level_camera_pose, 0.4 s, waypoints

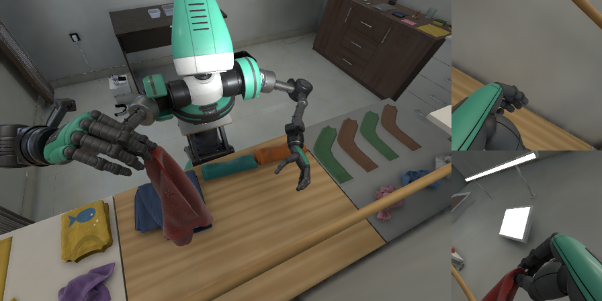R -128 271 204, 89 44 -12, 43 -90 -8, 1, tips 18 40 124, 23 57 127, 4 54 127, -12 47 121, -28 49 110. L 237 684 390, -65 31 -70, -74 -4 67, 80, tips 15 0 124, 21 -94 125, 4 -94 125, -12 -95 122, -27 -93 108. Base. Camera 1738, 1 80 61, 100 -1 0
R468568301589544488543410492001t500500500i500500500m500500500r500500500l500500500 L559671348435531430426496567080t500500500i500500500m500500500r500500500l500500500 B500500500

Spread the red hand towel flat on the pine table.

R472566304592540494540408496000t502533483i496474488m501487493 L563668349439524424421479557079l499498499
